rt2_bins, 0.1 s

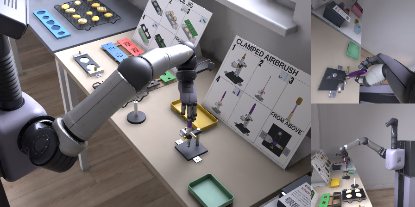R 515 -220 159, -1 0 -100, -65 -76 0, 20, tips 13 23 104, 20 56 106, 5 56 105, -8 34 56. Base. Camera -240 -892 972, 53 59 -61, 74 -68 -1

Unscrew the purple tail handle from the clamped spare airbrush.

0 129 128 127 127 128 113 220 128 128 128 128 127 129 128 128 128 128 128 128 128 128 128
